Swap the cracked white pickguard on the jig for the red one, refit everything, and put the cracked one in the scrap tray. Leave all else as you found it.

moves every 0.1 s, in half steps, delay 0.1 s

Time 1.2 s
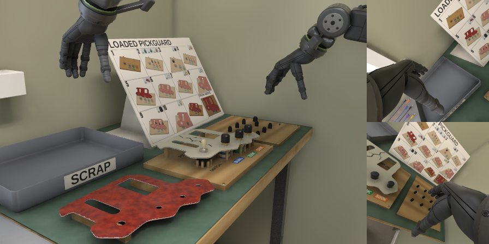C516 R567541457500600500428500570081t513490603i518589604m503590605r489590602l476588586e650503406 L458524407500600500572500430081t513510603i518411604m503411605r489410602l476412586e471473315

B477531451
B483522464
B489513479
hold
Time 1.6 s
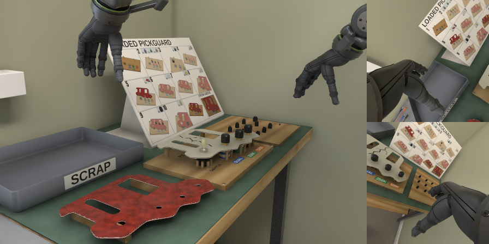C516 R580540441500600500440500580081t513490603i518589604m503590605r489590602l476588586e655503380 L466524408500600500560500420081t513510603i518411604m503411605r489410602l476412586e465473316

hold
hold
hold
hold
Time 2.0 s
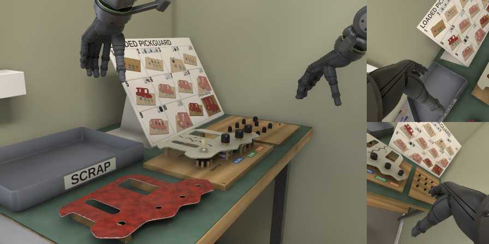C516 R581541441500600500440500580081t513490603i518589604m503590605r489590602l476588586e655503378 L466524410500600500560500420081t513510603i518411604m503411605r489410602l476412586e465473316

hold
hold
hold
hold
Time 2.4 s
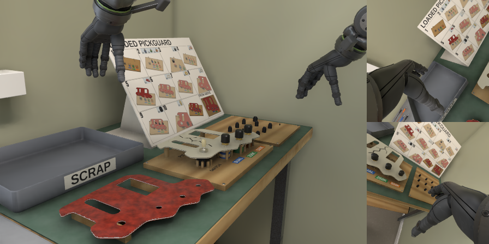C516 R581540441500600500440500580081t513490603i518589604m503590605r489590602l476588586e655503377 L466524409500600500560500420081t513510603i518411604m503411605r489410602l476412586e465473316

hold
hold
hold
hold
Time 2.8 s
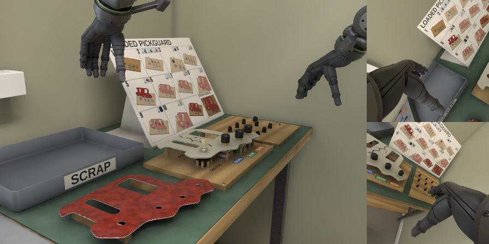C516 R581541441500600500440500580081t513490603i518589604m503590605r489590602l476588586e655503377 L466524409500600500560500420081t513510603i518411604m503411605r489410602l476412586e465473316

hold
Re500510504 Le498506502
R502498500e499518506 L502496500e496510502
Re501528510 Le494518501
R502496498e501536512 Le492522501
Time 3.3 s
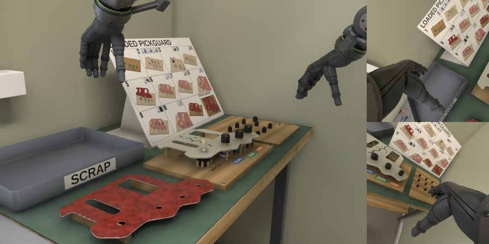C516 R581541441500600500440500580081t513490603i518589604m503590605r489590602l476588586e655504378 L466524409500600500560500420081t513510603i518411604m503411605r489410602l476412586e464473316

Re501542514 Le492528501
Re500550518 Le492532501
Re498554522 Le490534501
Re498558524 Le490536503
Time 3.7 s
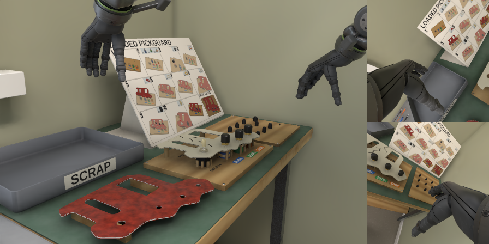C516 R581540441500600500440500580081t513490603i518589604m503590605r489590602l476588586e656510379 L466524409500600500560500420081t513510603i518411604m503411605r489410602l476412586e463477316

Re495558526 Le490536503
R500500498e497554528 L500498498e492536503
Re517536550 Le494534503
Re537510572 L502500498e493530505
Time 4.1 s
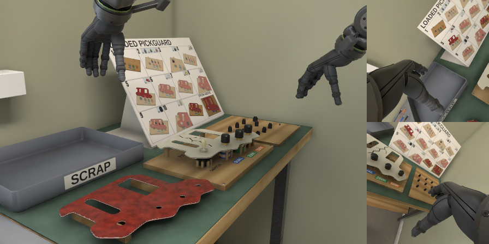C516 R581540441500600500440500580081t513490603i518589604m503590605r489590602l476588586e655519383 L466524409500600500560500420081t513510603i518411604m503411605r489410602l476412586e462482317

Re548492583 Le493526505
Re542484575
hold
R502500498
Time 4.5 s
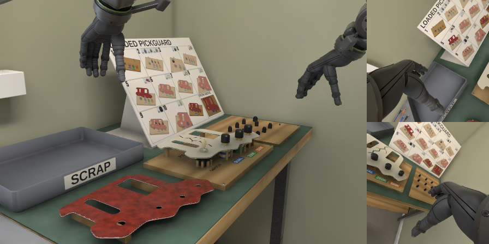C516 R581540441500600500440500580081t513490603i518589604m503590605r489590602l476588586e661519394 L466524409500600500560500420081t513510603i518411604m503411605r489410602l476412586e461487317

Re507494515
hold
hold
hold
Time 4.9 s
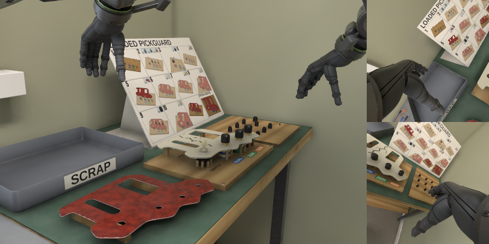C516 R581540441500600500440500580081t513490603i518589604m503590605r489590602l476588586e663518397 L466524409500600500560500420081t513510603i518411604m503411605r489410602l476412586e461488317

hold
R500500498
R492498497500498502500
R476496496500496504500e488502519
R454492493499492510500e480500536
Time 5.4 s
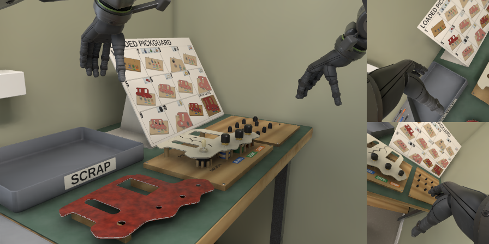C516 R581541441500600500440500580081t513490603i518589604m503590605r489590602l476588586e663518397 L466524409500600500560500420081t513510603i518411604m503411605r489410602l476412586e461488317

R431488489497488514500e470500555
R411484485496484516500e458496574
R396480479496482516500e449490589
R390478476496478516500e443478603
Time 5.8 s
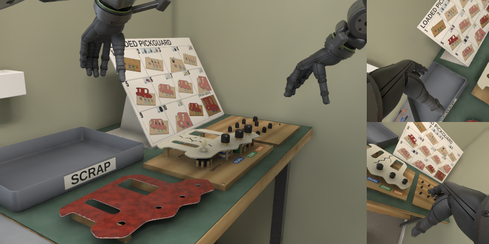C516 R574539440496600499437498578081t513490603i518589604m503590605r489590602l476588586e659518404 L466524409500600500560500420081t513510603i518411604m503411605r489410602l476412586e461488317

R392478475497478514500e440464610
R402482478495478510500e440448616
R417488483498482504500e442432617
R436494495498488498500e448418611
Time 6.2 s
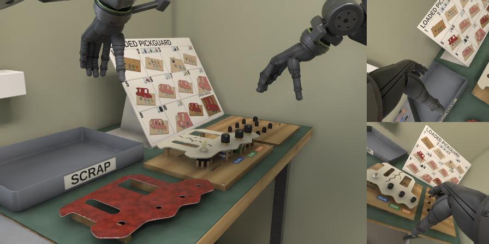C516 R555536436488599496428494569081t513490603i518589604m503590605r489590602l476588586e650514420 L466524409500600500560500420081t513510603i518411604m503411605r489410602l476412586e461488317

R457502510501494494500e455406602
R477506524503500490500e465400589
R496508538503506488500e474398576
R511508549505510486500e483402563
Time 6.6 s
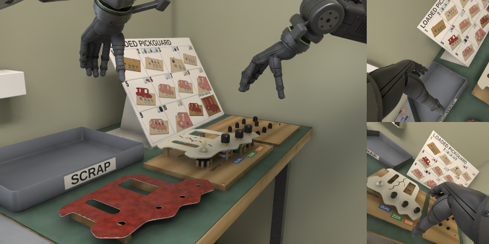C516 R546536436491599495425496566081t513490603i518589604m503590605r489590602l476588586e642502436 L466524409500600500560500420081t513510603i518411604m503411605r489410602l476412586e461488317

R520506556505514488500e491412547
R526504557505516488500e496418538
R527502551505516490500e499434526
R522500540503512494500e500448518
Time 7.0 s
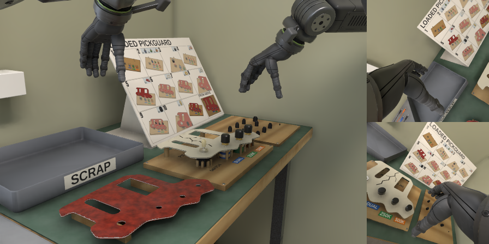C516 R548537444497600498429499570081t513490603i518589604m503590605r489590602l476588586e640488445 L466524409500600500560500420081t513510603i518411604m503411605r489410602l476412586e461488317

R517500526502510496500
hold
R506498505
R502498500
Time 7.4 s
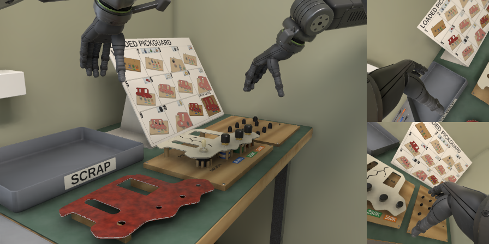C516 R551538450500600500433500574081t513490603i518589604m503590605r489590602l476588586e641481447 L466524409500600500560500420081t513510603i518411604m503411605r489410602l476412586e461488317

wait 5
R502498496
hold
hold
hold
Lt501500500i500499500
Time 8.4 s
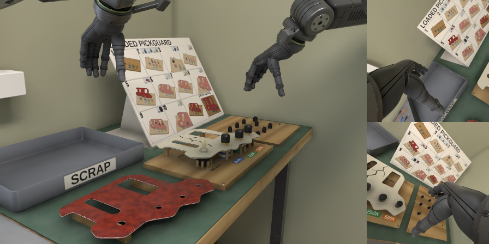C516 R551537450500600500433500575081t513490603i518589604m503590605r489590602l476588586e641481447 L466524409500600500560500420081t513510603i518411604m503411605r489410602l476412586e461488317

Lt517490502i501494498m500497500r500499500
Lt542465496i502486493m500488497r499493498l499498499
Lt549440481i504475483m500473491r498487494l496494495
Lt528426465i504476482m500468484r497477487l493489491
Lt494434463i502485487m500476484r497477484l492488489
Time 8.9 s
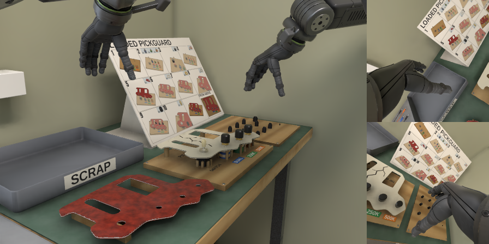C516 R551537450500600500433500575081t513490603i518589604m503590605r489590602l476588586e641481447 L466524409500600500560500420077t543491604i519401600m503402604r489405601l476411585e461488317

hold
Lt485483490i500499499m501495495
Lt493497500i501504504m500507507r499500500
Lt495506508i502511510m500545520r501527516l500509506
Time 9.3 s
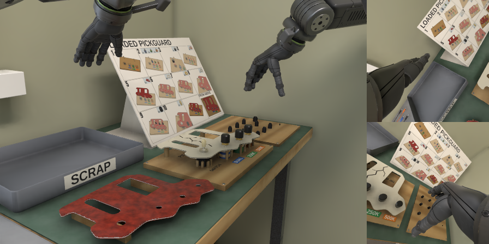C516 R551537450500600500433500575081t513490603i518589604m503590605r489590602l476588586e641481447 L466524409500600500560500420026t551416564i522382584m503373587r486380584l468399575e461488317

Lt491512513i502515512m501584501r504571509l506542514
Lt484516512i502516511m501581460r506584473l513566493
Lt483513509m500546451r505556450l512555466
Lt488506502i500510505r502518459l512526461
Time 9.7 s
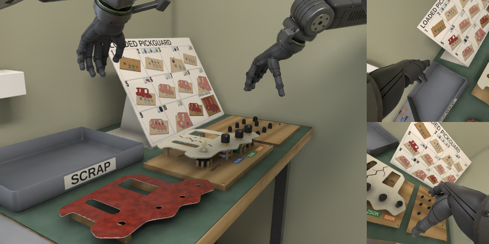C516 R551537450500600500433500575081t513490603i518589604m503590605r489590602l476588586e641481447 L466524409500600500560500420000t539426577i524397597m504456589r490451593l470443587e461488317

Lt495502499
Lt499502500i499505502m500500495l500500492
Lr500499497l500499496
Rr500498500 Lt500502501i500501500
